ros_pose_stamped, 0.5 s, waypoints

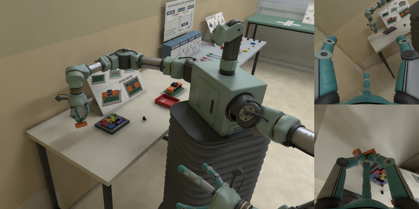R 578 -374 94, 1 0 -100, -74 -68 -1, 8, tips 0 -12 146, 10 5 146, -11 6 146. L 349 325 267, 42 -91 -7, -91 -42 -1, 142, tips 0 82 147, 71 -41 147, -71 -41 147. Base. Camera 671 782 849, -35 -78 -51, -92 38 4
right_pose: {position: {x: 0.5778, y: -0.3736, z: 0.0941}, orientation: {x: -0.916, y: 0.401, z: -0.006, w: 0.001}}
right_gripper: {position: 0.0079}
right_thumb: {thumb_x: 0.0000, thumb_y: -0.0122, thumb_z: 0.1463}
right_index: {index_x: 0.0104, index_y: 0.0055, index_z: 0.1464}
right_middle: {middle_x: -0.0105, middle_y: 0.0057, middle_z: 0.1462}
left_pose: {position: {x: 0.3491, y: 0.3250, z: 0.2674}, orientation: {x: 0.613, y: -0.398, z: 0.577, w: 0.365}}
left_gripper: {position: 0.1421}
left_thumb: {thumb_x: 0.0000, thumb_y: 0.0820, thumb_z: 0.1466}
left_index: {index_x: 0.0711, index_y: -0.0411, index_z: 0.1465}
left_middle: {middle_x: -0.0711, middle_y: -0.0410, middle_z: 0.1465}
base: {forward: 0.0000, left: 0.0000, turn_left: 0.000}

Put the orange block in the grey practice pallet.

right_pose: {position: {x: 0.4697, y: -0.3824, z: 0.0964}, orientation: {x: -0.728, y: 0.685, z: 0.001, w: 0.002}}
right_gripper: {position: 0.0000}
right_thumb: {thumb_x: 0.0000, thumb_y: -0.0067, thumb_z: 0.1438}
right_index: {index_x: 0.0028, index_y: 0.0020, index_z: 0.1424}
right_middle: {middle_x: -0.0041, middle_y: 0.0022, middle_z: 0.1426}
left_pose: {position: {x: 0.3492, y: 0.3246, z: 0.2675}, orientation: {x: 0.613, y: -0.399, z: 0.577, w: 0.365}}
